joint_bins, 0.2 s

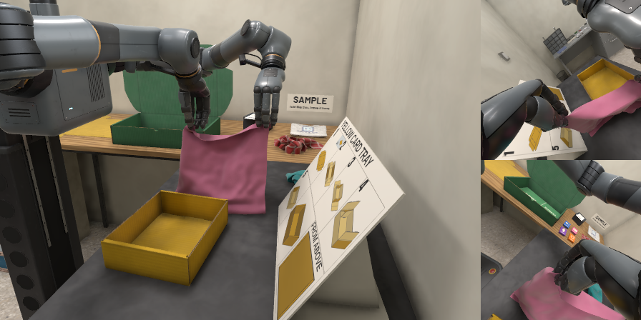R joints 81 67 -67 132 103 -55 -6, 420 4 226, -1 -5 -100, 5 100 -5, 0, tips 17 42 121, 24 57 124, 6 56 124, -13 52 121. L joints 72 42 -49 84 106 -72 -38, 610 -6 246, 0 -12 -99, 0 99 -12, 0, tips 15 -38 125, 24 -53 125, 6 -53 127, -13 -47 121. Torso joints 634. Base. Camera 680 -813 444, -14 92 -35, 99 16 1

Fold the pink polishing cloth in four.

131 109 121 120 115 127 140 0 128 128 128 128 128 128 128 128 128 128 128 128 118 137 134 131 132 126 118 1 128 128 128 128 128 128 128 128 128 128 128 128 128 128 128 128
